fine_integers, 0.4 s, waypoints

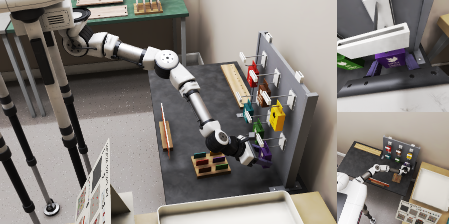R 836 -500 808, 85 -11 -51, -13 -99 -1, 56. Base. Camera 289 -1301 1769, 17 76 -62, 97 -26 -5
83569,-49969,80800,26808,-1870,15186,5632,0,0,0

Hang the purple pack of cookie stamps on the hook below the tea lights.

85481,-50245,80571,26797,-1876,15185,5169,-4,-3,0
